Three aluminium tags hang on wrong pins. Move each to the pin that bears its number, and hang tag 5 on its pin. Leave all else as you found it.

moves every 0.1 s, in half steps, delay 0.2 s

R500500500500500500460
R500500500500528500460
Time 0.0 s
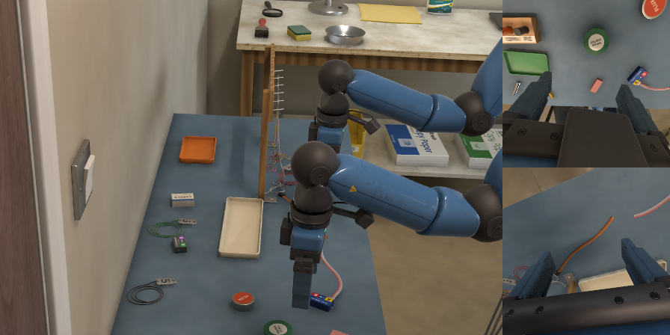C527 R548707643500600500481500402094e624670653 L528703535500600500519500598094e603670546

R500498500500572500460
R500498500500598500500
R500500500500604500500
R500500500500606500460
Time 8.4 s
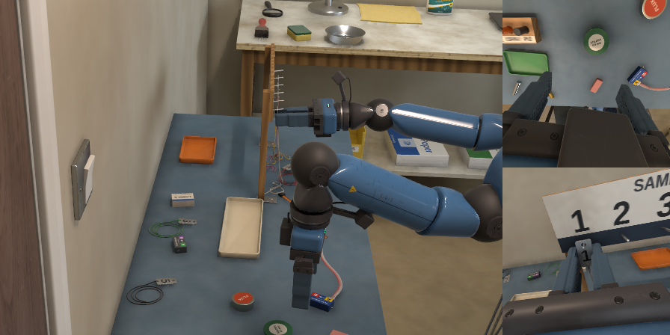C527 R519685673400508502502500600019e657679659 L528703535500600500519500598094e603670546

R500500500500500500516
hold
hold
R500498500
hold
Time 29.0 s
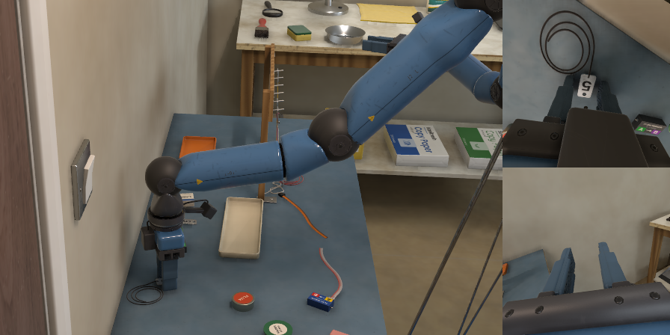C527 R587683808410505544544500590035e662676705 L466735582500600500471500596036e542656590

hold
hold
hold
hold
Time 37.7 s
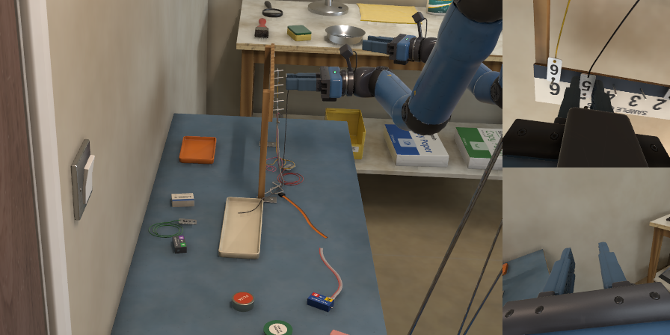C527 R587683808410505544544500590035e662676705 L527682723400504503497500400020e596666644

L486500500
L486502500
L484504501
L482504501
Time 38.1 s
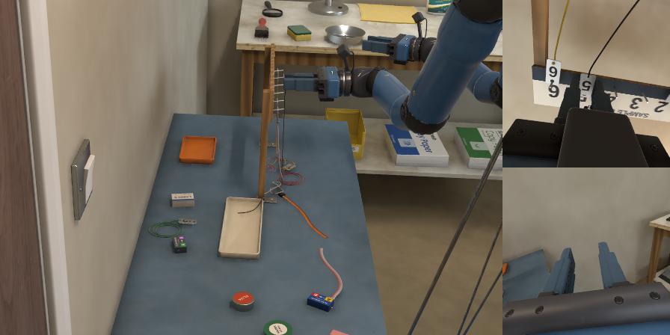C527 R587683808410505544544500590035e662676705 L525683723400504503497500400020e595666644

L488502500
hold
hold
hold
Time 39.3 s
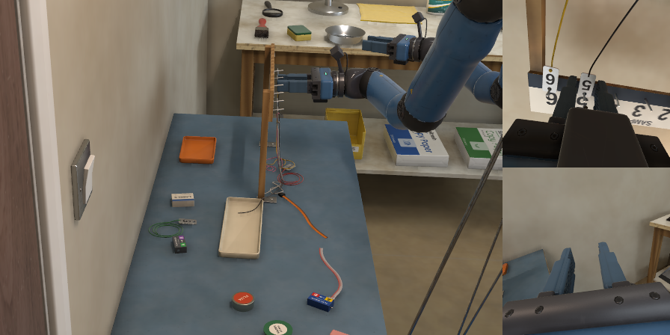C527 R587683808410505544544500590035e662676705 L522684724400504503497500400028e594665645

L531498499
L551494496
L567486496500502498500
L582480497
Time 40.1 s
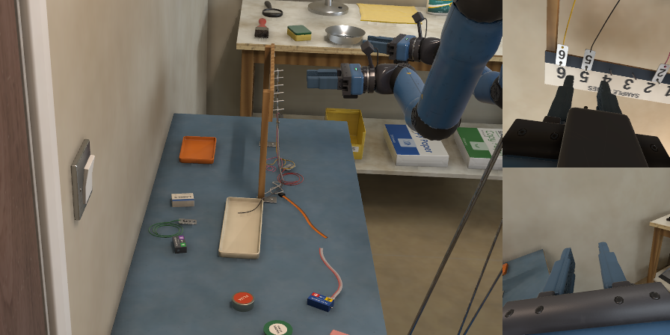C527 R587683808410505544544500590035e662676705 L543679723400505504496500400036e602668641

hold
L498500500500500500500
hold
hold
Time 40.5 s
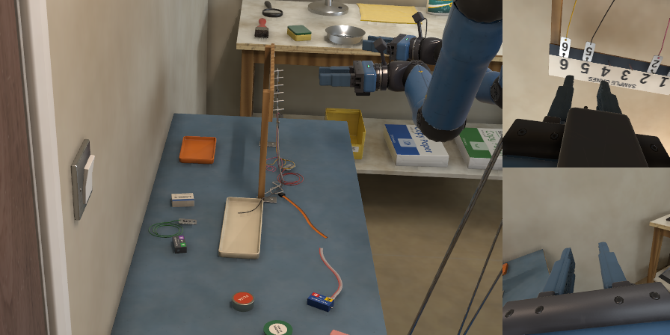C527 R587683808410505544544500590035e662676705 L547678723400505504496500400036e604668640

hold
hold
hold
hold
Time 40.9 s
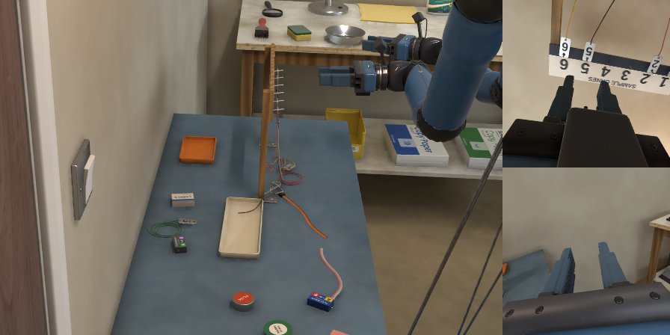C527 R587683808410505544544500590035e662676705 L547678723400505504496500400036e604668640

hold
hold
hold
hold
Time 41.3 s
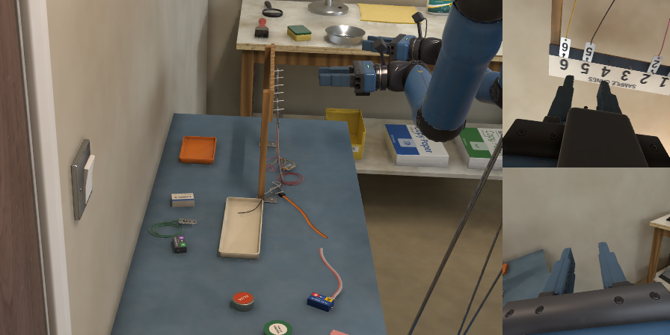C527 R587683808410505544544500590035e662676705 L547678723400505504496500400036e604668640

hold
hold
hold
hold
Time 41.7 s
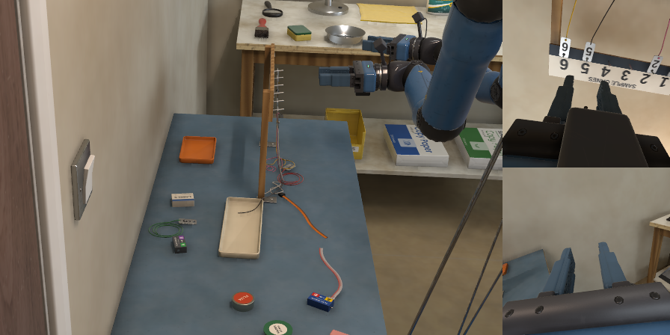C527 R587683808410505544544500590035e662676705 L547678723400505504496500400036e604668640

done
